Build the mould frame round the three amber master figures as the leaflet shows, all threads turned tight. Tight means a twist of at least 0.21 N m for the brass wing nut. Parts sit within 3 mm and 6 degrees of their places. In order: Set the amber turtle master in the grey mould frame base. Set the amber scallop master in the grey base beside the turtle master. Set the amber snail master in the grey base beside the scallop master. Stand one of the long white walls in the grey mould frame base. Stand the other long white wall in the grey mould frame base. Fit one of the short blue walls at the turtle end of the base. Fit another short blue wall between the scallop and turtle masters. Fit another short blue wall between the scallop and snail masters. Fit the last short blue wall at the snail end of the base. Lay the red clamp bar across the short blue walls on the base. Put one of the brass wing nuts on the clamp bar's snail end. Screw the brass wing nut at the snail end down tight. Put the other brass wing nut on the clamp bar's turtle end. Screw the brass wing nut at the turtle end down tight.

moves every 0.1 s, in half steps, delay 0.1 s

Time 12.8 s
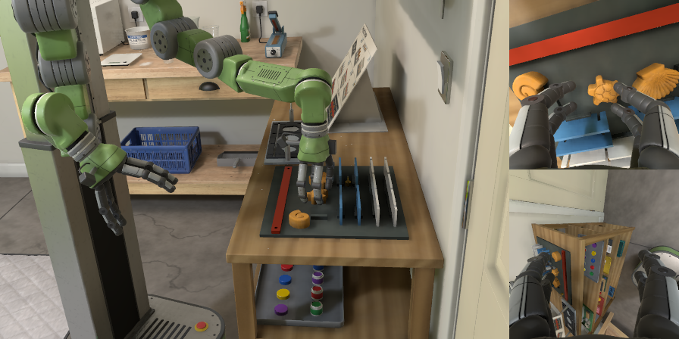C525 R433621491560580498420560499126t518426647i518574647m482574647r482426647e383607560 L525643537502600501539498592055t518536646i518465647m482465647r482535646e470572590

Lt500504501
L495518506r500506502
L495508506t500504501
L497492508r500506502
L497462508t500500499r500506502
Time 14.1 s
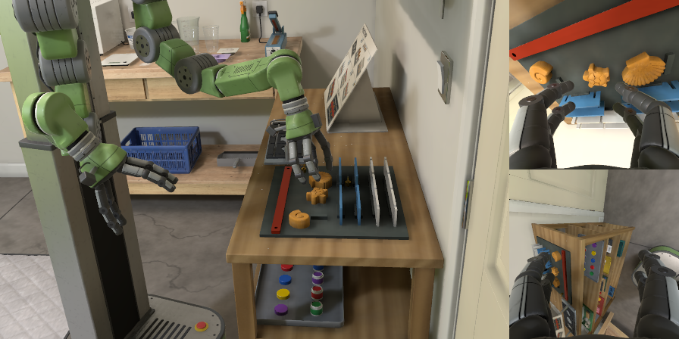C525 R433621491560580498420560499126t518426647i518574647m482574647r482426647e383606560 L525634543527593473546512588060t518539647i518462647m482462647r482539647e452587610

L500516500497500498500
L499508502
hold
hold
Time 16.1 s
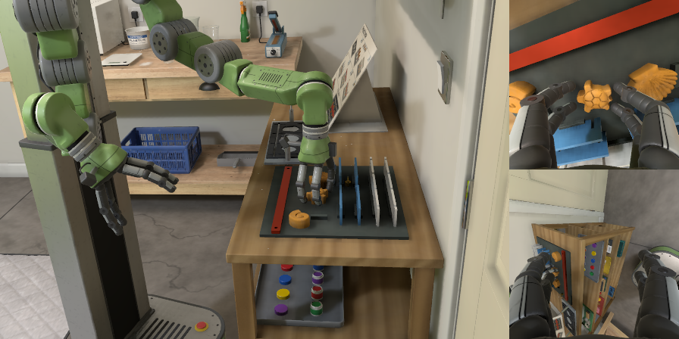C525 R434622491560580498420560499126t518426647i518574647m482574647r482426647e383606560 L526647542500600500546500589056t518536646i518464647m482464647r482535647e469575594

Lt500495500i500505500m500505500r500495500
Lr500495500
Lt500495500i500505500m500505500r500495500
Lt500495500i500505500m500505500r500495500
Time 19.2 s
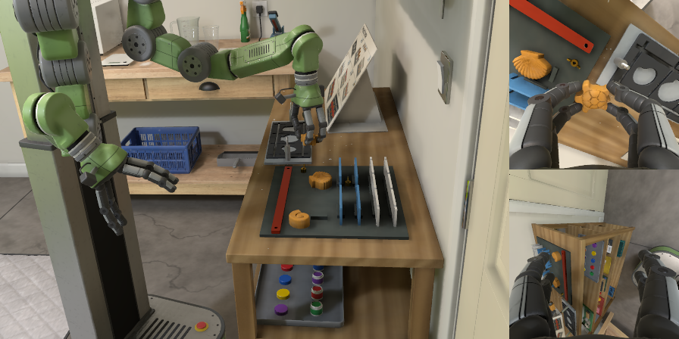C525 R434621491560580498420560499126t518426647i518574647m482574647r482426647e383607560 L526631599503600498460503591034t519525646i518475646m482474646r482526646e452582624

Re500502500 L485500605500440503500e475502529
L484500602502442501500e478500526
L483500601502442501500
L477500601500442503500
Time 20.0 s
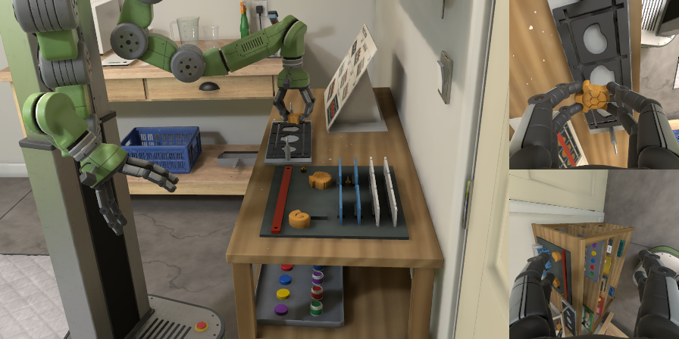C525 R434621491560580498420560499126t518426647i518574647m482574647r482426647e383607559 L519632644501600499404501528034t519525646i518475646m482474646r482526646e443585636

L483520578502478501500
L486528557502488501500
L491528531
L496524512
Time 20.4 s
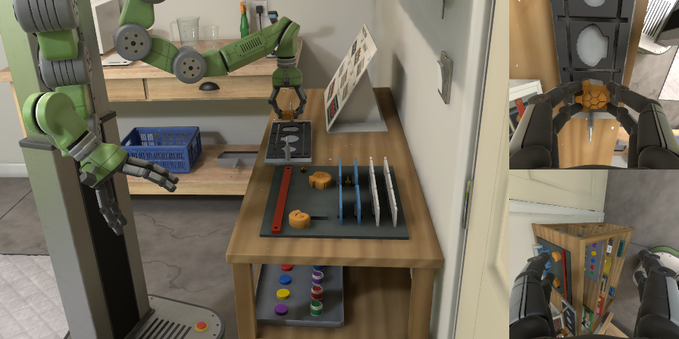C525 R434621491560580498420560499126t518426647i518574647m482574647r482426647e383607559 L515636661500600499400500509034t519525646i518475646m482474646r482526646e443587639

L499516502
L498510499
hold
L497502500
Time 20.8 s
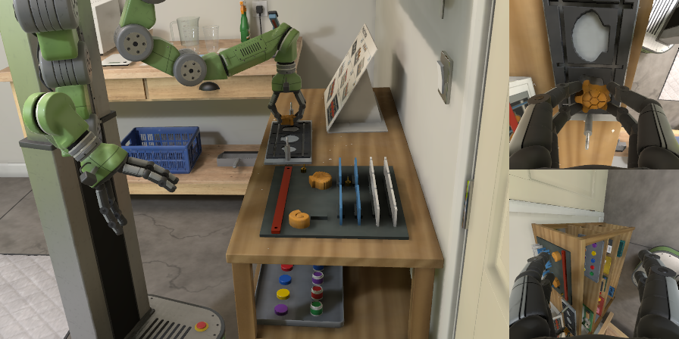C525 R434621491560580498420560499126t518426647i518574647m482574647r482426647e383607559 L515641662500600500400500509034t519525646i518475646m482474646r482526646e442589639

hold
hold
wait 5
L501504498
L505508496500498500500
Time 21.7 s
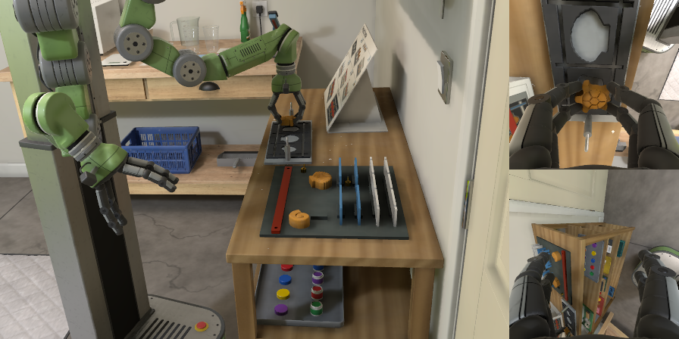C525 R434621491560580498420560499126t518426647i518574647m482574647r482426647e383607559 L515641662500600500400500509034t519525646i518475646m482474646r482526646e442589639

L506512495500496500500
L506514495
L502516497
L500512500
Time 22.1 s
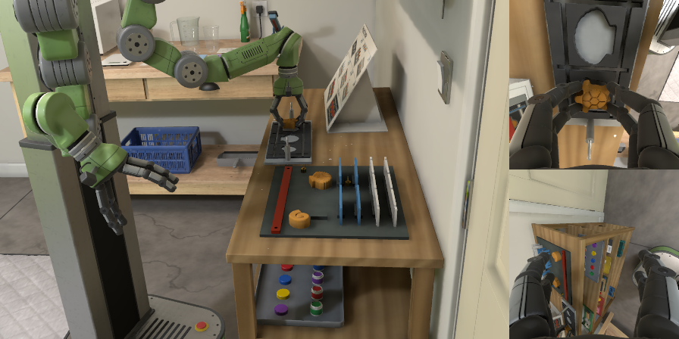C525 R434621491560580498420560499126t518426647i518574647m482574647r482426647e383607559 L516644662500600500400500507034t519525646i518475646m482474646r482526646e443591639

L499508502
hold
L498500499
L498500499
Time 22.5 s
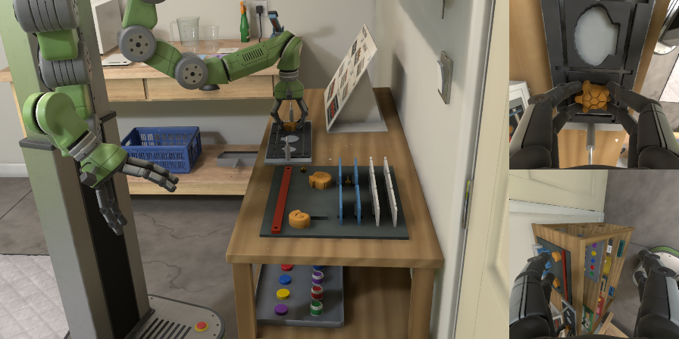C525 R434621491560580498420560499126t518426647i518574647m482574647r482426647e383607559 L516646662500600500400500507034t519525646i518475646m482474646r482526646e443591639

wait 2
Lt500491497i501513496m501514496r501486496
L498498499t500501500i500501500m500501500r500499500
Li500499500m500499500r500501500
Lt500501500i500499500m500499500r500501500
Lt500501500i500498500m500498500r500501500
Lt500502500i500498500m500498500r500502500
L499498502t500509500i500491500m500491500r500509500
L499496502t500515500i500486500m500484500r500516500
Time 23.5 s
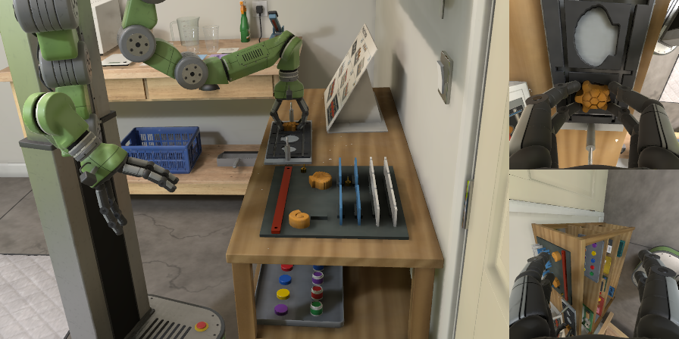C525 R434621491560580498420560499126t518426647i518574647m482574647r482426647e383607559 L516646661500600500400500507041t519529646i518472646m482470646r482529647e443591639

Re500502500 L497486500t500514500i500485500e500488500
L498472499m500491500
L500446497m500497500
L500428490
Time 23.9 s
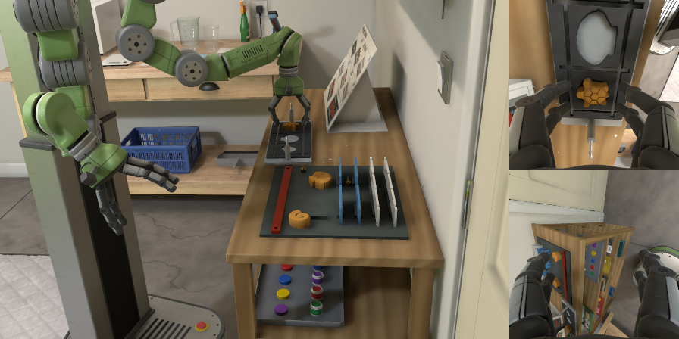C525 R434621491560580498420560499126t518426647i518574647m482574647r482426647e383607559 L517642661500600500400500507071t519543646i518457647m482456647r482544647e443589639

L504430455500510497500
L508444418498520496500
L510460399498532496500
L512476393501542496500
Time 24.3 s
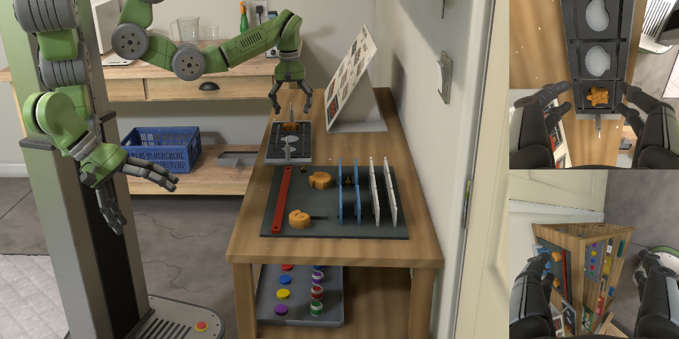C525 R434621491560580498420560499126t518426647i518574647m482574647r482426647e383607559 L518628649502600499402503518072t519544646i518456646m482456647r482544647e443585637

Re500502500 L514488394501548498500e506486479
L512492396502550501500
L512494396500550500500
L514496394500550500500
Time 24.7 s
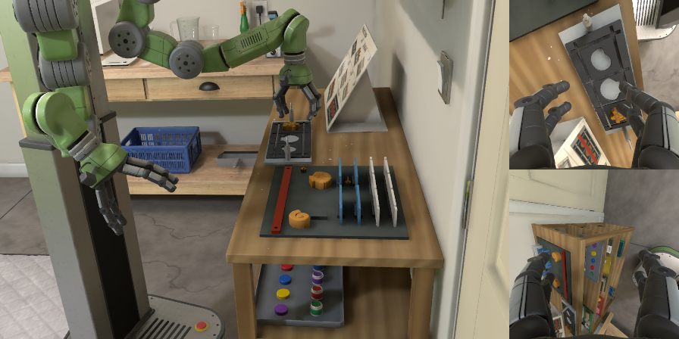C525 R434621491560580498420560499126t518426647i518574647m482574647r482426647e383608559 L521625626503600501414502551072t519544646i518456646m482456647r482544647e444582633

L514498397500548500500
L514500394498550499500
L512502396495550496500
L513500399493548489500
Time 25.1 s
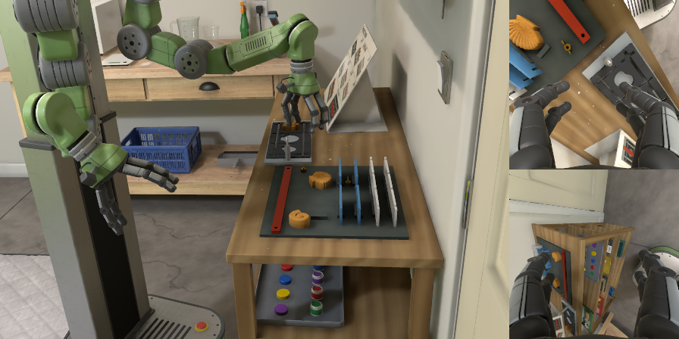C525 R434621491560580498420560499126t518426647i518574647m482574647r482426647e383608559 L524625602503600500439502580072t519544646i518456646m482456647r482544647e450580626

L510502402489548479500
L508504405485544471500e477526490
L506506411484536465500e468530495
Re501506496 L507508416483530464500e467534500
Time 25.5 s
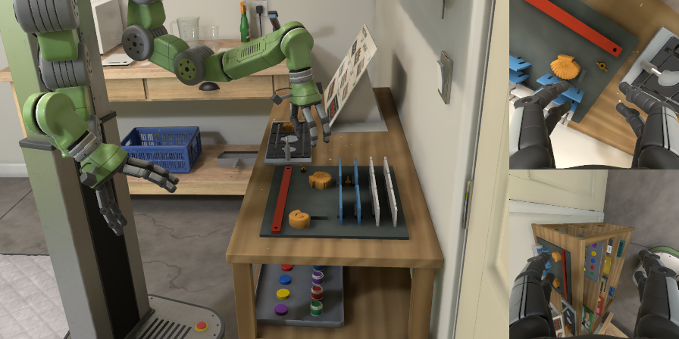C525 R434622491560580498420560499126t518426647i518574647m482574647r482426647e383608559 L527626580518598489471516595072t519544646i518456646m482456647r482544647e450583621

L508512428486520472500
L507518442489510481500
L505522464493504489500
L502524484
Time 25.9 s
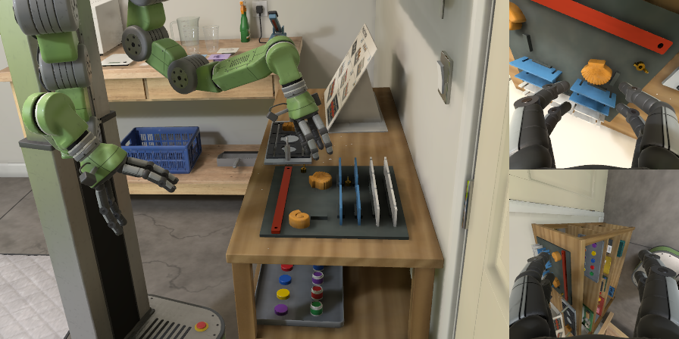C525 R434621491560580498420560499126t518426647i518574647m482574647r482426647e383609559 L529630565532592479488527596072t519544646i518456646m482456647r482544647e446589620

L501518496
L499512502
hold
hold
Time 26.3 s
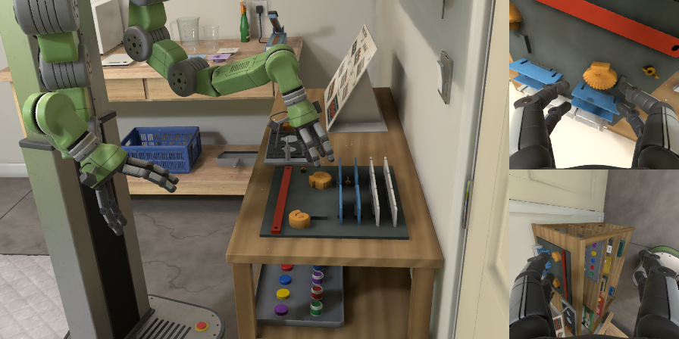C525 R434621491560580498420560499126t518426647i518574647m482574647r482426647e383609559 L529633564533592478488528595072t519544646i518456646m482456647r482544647e446591620

hold
L500508503504500505500
L502518501509500512500
Re498482509 L503526500519500528500e516496489
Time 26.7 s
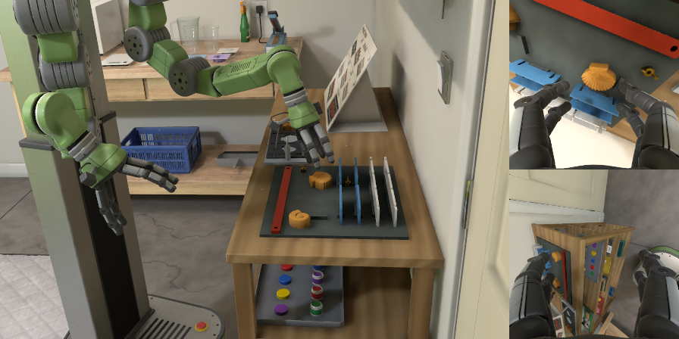C525 R434621491560580498420560499126t518426647i518574647m482574647r482426647e383609559 L530635564531593480487525596072t519544646i518456646m482456647r482544647e447591619

L504530501527500541500
L507530501528498542500
Re500504500 L503530500521498532500e566448457
L500526500511500516500
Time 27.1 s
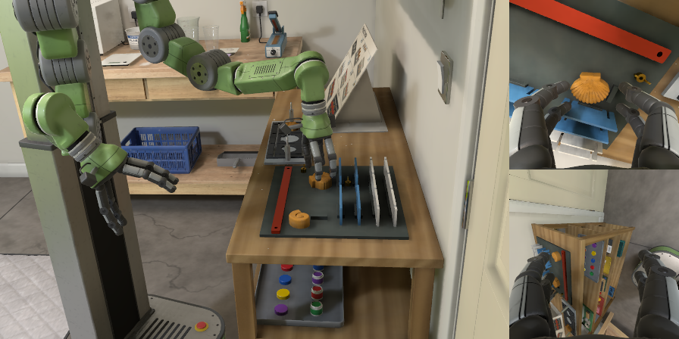C525 R434622491560580498420560499126t518426647i518574647m482574647r482426647e383606560 L530642564505600497483504598072t519544646i518456646m482456647r482544647e461584610

L496520502
L495514504500500500500
L498506503
hold
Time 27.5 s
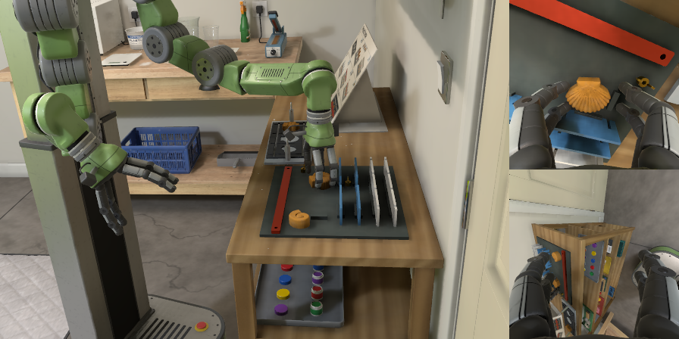C525 R433621491560580498420560499126t518426647i518574647m482574647r482426647e383607560 L530646565500600500483500598072t519544646i518456646m482456647r482544647e465581607

L500502500
hold
hold
Lt499497500i500503500m500503500r500497500
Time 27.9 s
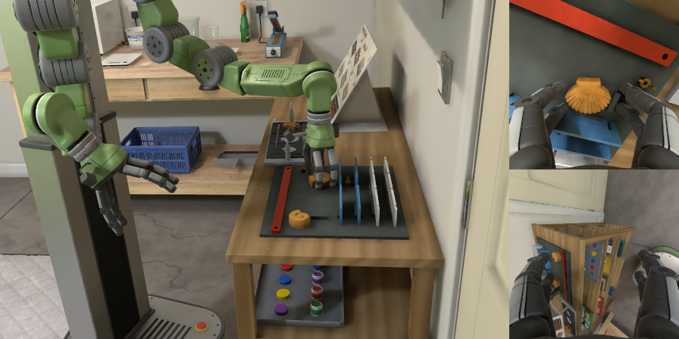C525 R434622491560580498420560499126t518426647i518574647m482574647r482426647e383607560 L530647564500600500482500598072t519544646i518456646m482456647r482544647e465581607

Lt499495500i500505500m500505500r500495500
Lt500495500i500505500
Lt500495500i500505500m500505500r500495500
Lt500495500i500505500m500505500r500501500
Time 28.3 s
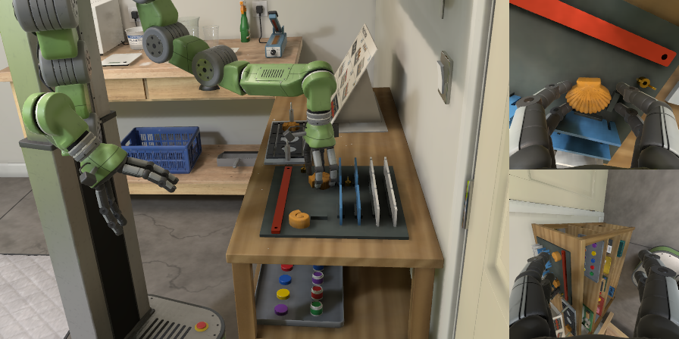C525 R433621491560580498420560499126t518426647i518574647m482574647r482426647e383607560 L530647565500600500482500598063t518539646i518460646m482459647r482541647e465581607

Lt500495500i500505500m500505500r500501500
Lt500495500i500505500m500505500
Lt500495500i500505500m500505500
Lt500495500i500505500m500505500
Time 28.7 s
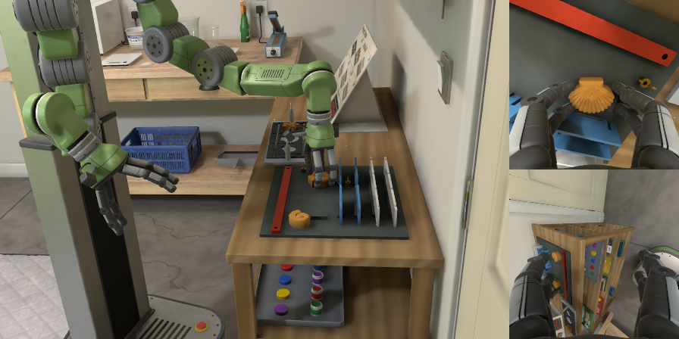C525 R434621491560580498420560499126t518426647i518574647m482574647r482426647e383607560 L530647564500600500482500598052t518533647i518465646m482464647r482542647e465581607

Lt500495500i500505500m500505500
Lt500495500i500505500m500505500
Lt500499500i500501500m500501500r500499500
Lt500493498i500510498m500511497r500488499
Lt500486496i500520495m500521494r500477497
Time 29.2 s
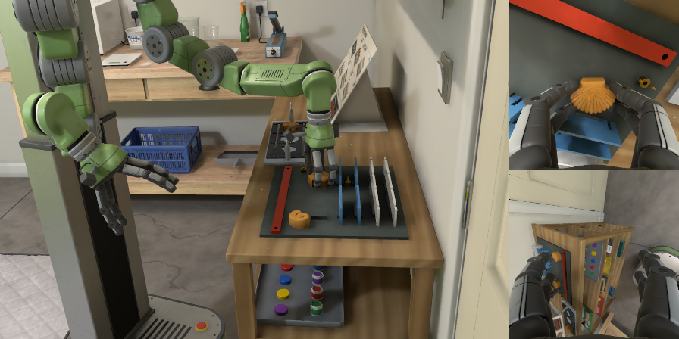C525 R434621491560580498420560499126t518426647i518574647m482574647r482426647e383607560 L530647564500600500482500598044t518529647i518469647m482468647r482542647e465581607

Lt500481494i500527491m500529491r500471494
Li500524492
Li500522492
Li500521493m500526492
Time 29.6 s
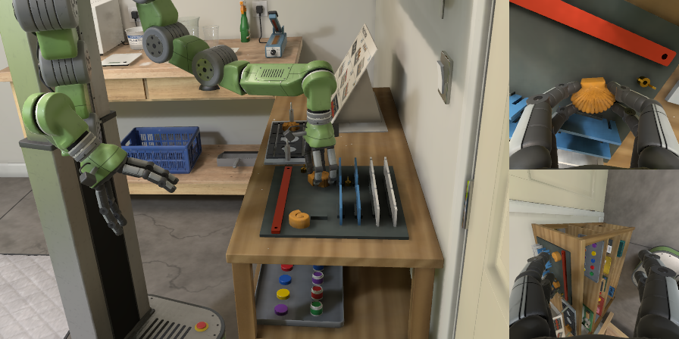C525 R434621491560580498420560499126t518426647i518574647m482574647r482426647e383607560 L530646564501600500482500598036t519526646i518474646m482470646r482537646e465581607

hold
L498500503
L498490503499502502500
L496476505
L498448506499502502500
L500428513
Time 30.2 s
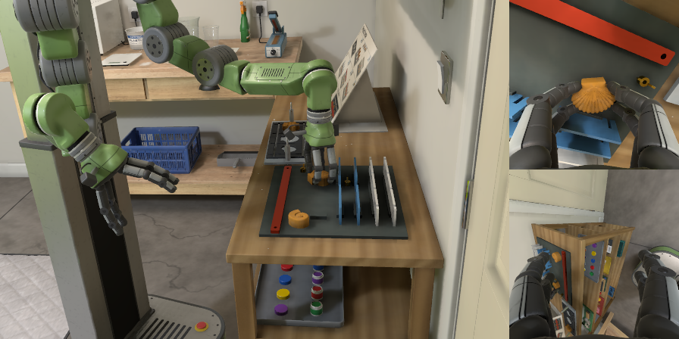C525 R434622491560580498420560499126t518426647i518574647m482574647r482426647e383607560 L530645565500600500482500598035t520526646i518475645m482471646r482538647e465581607

L498436552500504497500
L498460594499508494500
L495480618499510494500
L495498630501512496500t499489496i500520493r500490497
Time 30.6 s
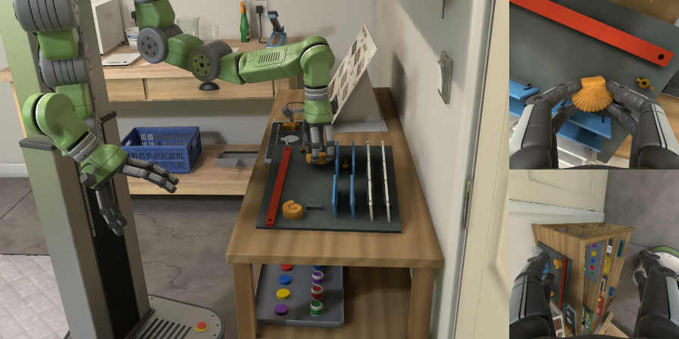C525 R434622491560580498420560499126t518426647i518574647m482574647r482426647e383607560 L530633574502600497485503599029t520521645i518476645m482474646r482524644e461579613

L492514628503514500500t500490498i500513497m500512497r500491498
L490508621504514498500i500508500
L481506616506514499500t500491499i500508499m500507499r500492498
L473506610504514501500t500508505i500489507m500488508r500509506
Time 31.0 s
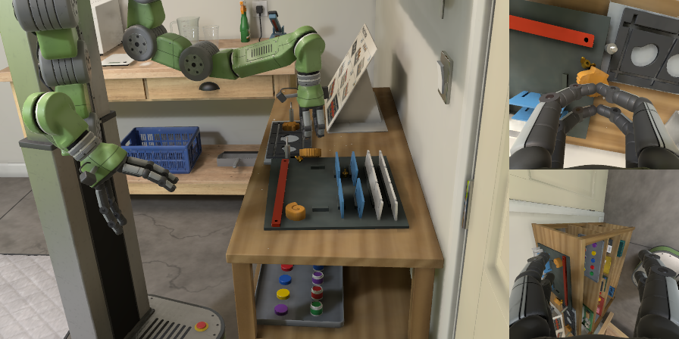C525 R434621492560580498420560499126t518426647i518574647m482574647r482426647e383607560 L529632602505600497494503600000t519508642i518496640m482498639r482511641e453582625

L476504570t500504504i500493506m500491507r500506505
Lt500502503i500495505m500494506r500504504
L498502503t500498501i500501502m500500502r500499502
L500502500502502501500t500496501i500504501m500503501r500497501
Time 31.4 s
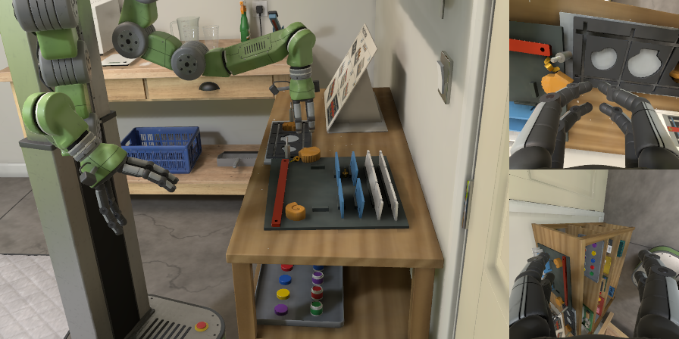C525 R433621491560580498420560499126t518426647i518574647m482574647r482426647e383607560 L525633616505600498501502600007t519512646i518489646m482490646r482517646e447582630

Lt500495500i500505500m500505500r500496500
Lt500495500i500505500m500505500r500495500
Lt500496500r500495500
L497496500500502500500t500505500i500495500m500494500r500499500
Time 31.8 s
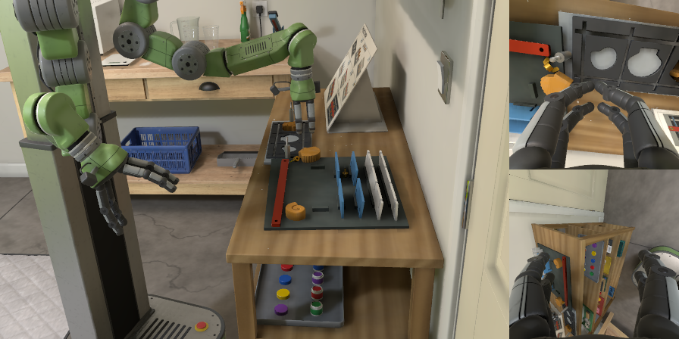C525 R434621491560580498420560499126t518426647i518574647m482574647r482426647e383607560 L525633616504600498501502600000t519507647i518493647m482494647r482513647e447582630

L498488499500510500500t500511499i500489499m500487500r500506500
L500482497502522501500t500515499i500484499m500482500r500512500
L499482494503540502500t500518500i500481500m500481500r500517500
L500482490502560504500t500518500i500481500m500481500r500519500
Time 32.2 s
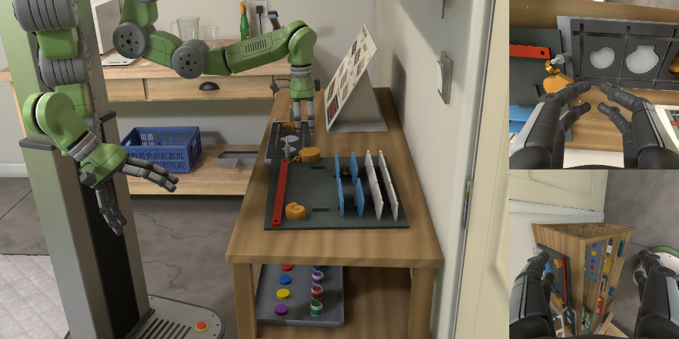C525 R434621491560580498420560499126t518426647i518574647m482574647r482426647e383607560 L525631616504600499510501600016t519516646i518485647m482485647r482516647e448581630

L499484484502578504500t500518500i500481500m500481500r500519500
L501488483502590507500t500516500i500483500m500483500r500517500e516484492
L501492483502594507500m500488500e520490490
L499492482499596507500e519490492
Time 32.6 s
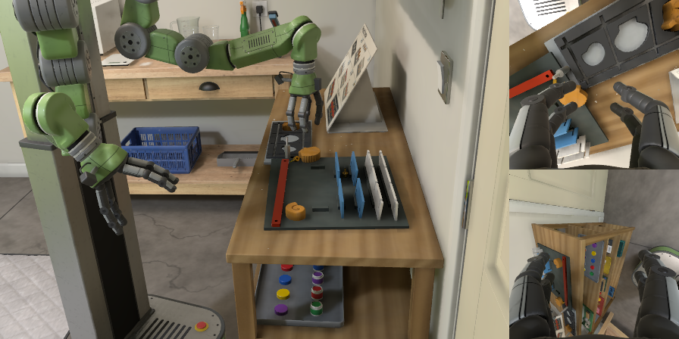C525 R434621491560580498420560499126t518426647i518574647m482574647r482426647e383607560 L525628613499600500561501579059t519538647i518463647m482463647r482537647e451576628

L500494480497598508500
L502496481497596508500e520488490
L499498482495596506500
L500500480494596508500
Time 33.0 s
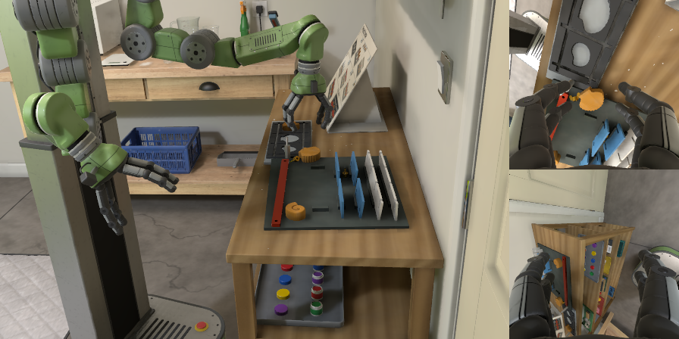C525 R434621491560580498420560499126t518426647i518574647m482574647r482426647e383606560 L526627609494600501598506518070t519543647i518457647m482457647r482543647e455574626

L502498481494596508500
L502500481491596508500e519486489
L500502480491596508500
L500504480490594510500
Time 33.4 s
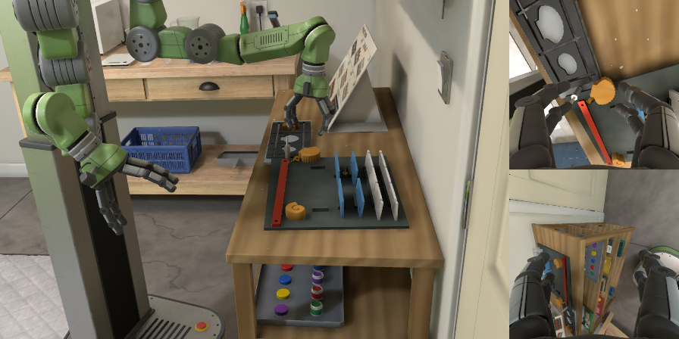C525 R434621491560580498420560499126t518426647i518574647m482574647r482426647e383607560 L526627604488599502584511448071t519543647i518457647m482457647r482543647e459570624

L501504483487594510500e519488489
L499508484485592509500e517494491
L501512486485586509500e516496489
L501512488487576507500e515500491
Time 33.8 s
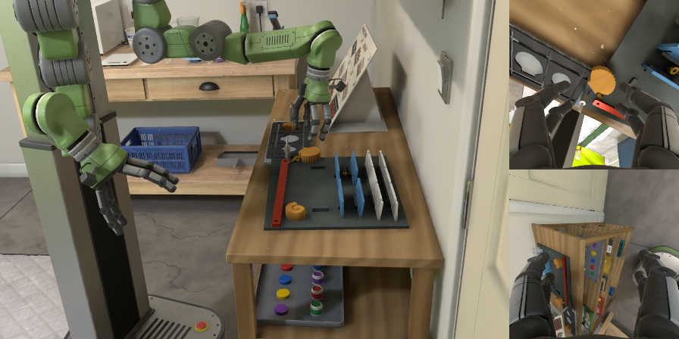C525 R434621491560580498420560499126t518426647i518574647m482574647r482426647e383607560 L526629600483598504529509405071t519543647i518457647m482457647r482543647e464567621

L499514492489560507500e511508493
Re500502497 L499516494492542504500e508516496
L498518499496526502500e504514498
L498514499497512500500
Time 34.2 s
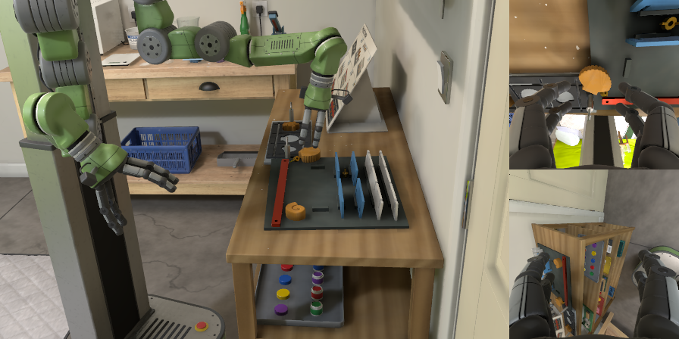C525 R434621491560580498420560499126t518426647i518574647m482574647r482426647e383607560 L527632598480598505482501402071t519543647i518457647m482457647r482543647e466568620

L497512500
L497508500
L499504502
hold
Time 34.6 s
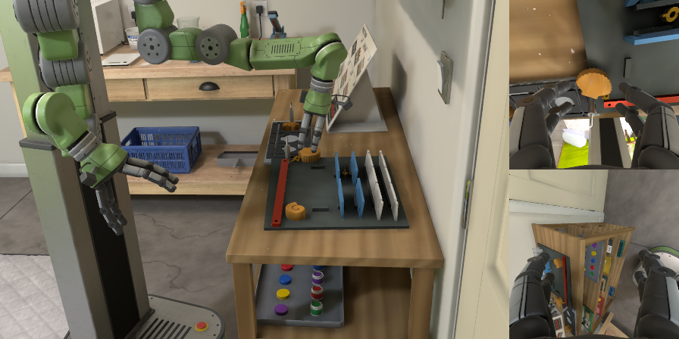C525 R434621491560580498420560499126t518426647i518574647m482574647r482426647e383607560 L527635598479598505477500403071t519543647i518457647m482457647r482543647e467570620

L499500502
hold
L497500500
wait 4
L500512500
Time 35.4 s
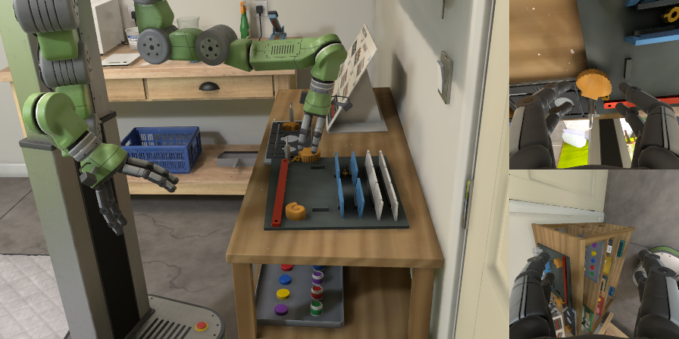C525 R434621491560580498420560499126t518426647i518574647m482574647r482426647e383607560 L527636598480598505477500403071t519543647i518457647m482457647r482543647e466570620

L501526498500502500500
L500532497
L500532500
L499524502
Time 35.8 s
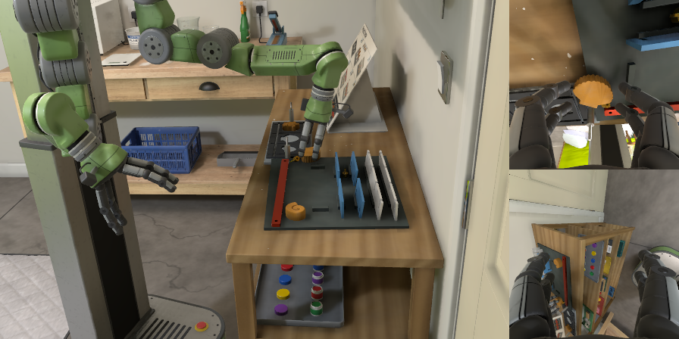C525 R434621491560580498420560499126t518426647i518574647m482574647r482426647e383607560 L527641597479598505476500403071t519543647i518457647m482457647r482543647e467572619

L498514503
L497504500
hold
hold
hold
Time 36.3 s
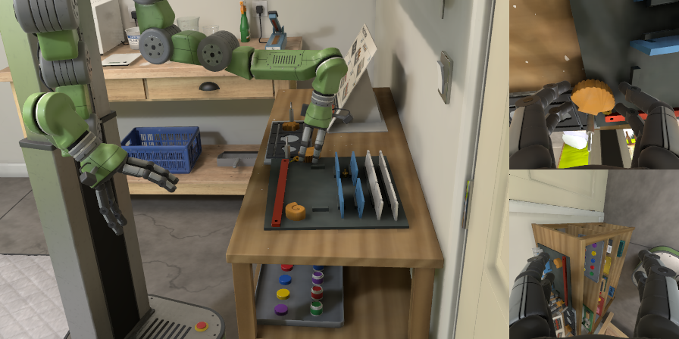C525 R434621491560580498420560499126t518426647i518574647m482574647r482426647e383607560 L527644598480598505476500403071t519543647i518457647m482457647r482543647e467574619

Lt500495500i500505500m500505500r500495500
hold
Lt500495500m500505500
Lt500495500i500505500m500505500r500495500
Lt500495500i500505500m500505500r500495500
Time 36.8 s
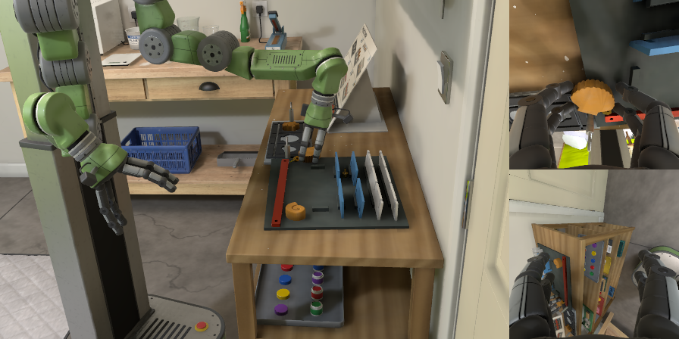C525 R434621491560580498420560499126t518426647i518574647m482574647r482426647e383607560 L527644598480598505476500403061t519538647i518461647m482461647r482539647e467574619

Lt500495500i500505500m500505500r500495500
Lt500495500i500505500m500505500r500495500
Lt500495500i500501500m500505500r500500499
Lt500495500m500501500
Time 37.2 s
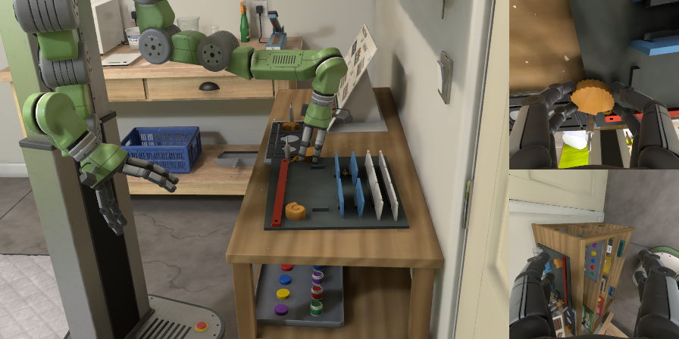C525 R434621491560580498420560499126t518426647i518574647m482574647r482426647e383607560 L527644598480598505476500403051t519532647i518465647m482466647r482536647e467574619

Lt500494500i500499500
Lt500494500r500499500
Lt500494500r500500501
Lt500496499i500507499m500507499r500494500
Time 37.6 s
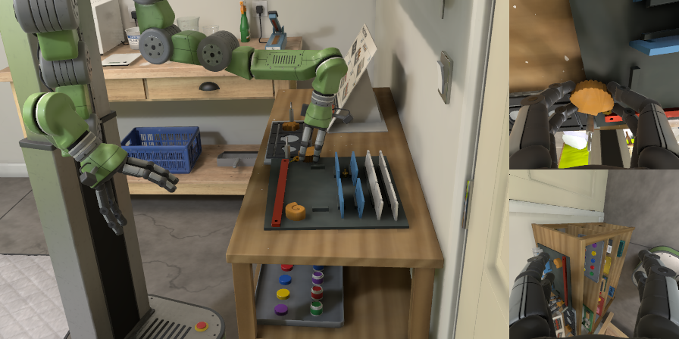C525 R434621491560580498420560499126t518426647i518574647m482574647r482426647e383607560 L527644597480598505476500403045t519525647i518464647m482467647r482536646e467574619

Lt500489497i500519496m500519496r500482497
Lt500483494i500528492m500528492r500473493
Lt500482493i500526492m500527491r500473492
Lt499488496i500516496m500518495r500482496
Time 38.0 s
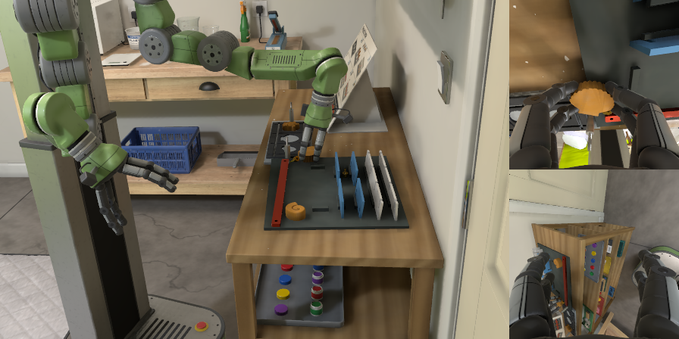C525 R434621491560580498420560499126t518426647i518574647m482574647r482426647e383607560 L527644598480598505476500403037t519522646i518470646m482471646r482533646e467574619

Lt499489496r500482496
Li500516496
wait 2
L499486502
L498474499500500497500
